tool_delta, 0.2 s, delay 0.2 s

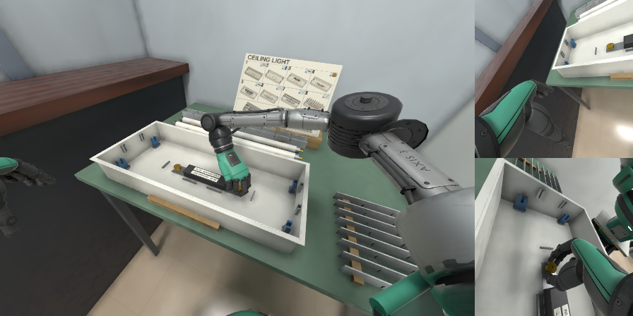R 25 412 332, 0 100 0, 61 0 -79, 21, tips 15 29 124, 24 65 126, 6 65 125, -10 40 66, -21 39 60. L -393 294 181, 0 100 0, 32 0 -95, 96, tips 15 12 123, 21 -106 124, 4 -106 125, -13 -107 122, -28 -104 102. Base. Head -19 31. Camera 435, 4 65 76, 100 -6 0

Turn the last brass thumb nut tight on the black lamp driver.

R502501501500500598483t501514496i499491498m500492497r500500497l501500497 L500500500 B500500500
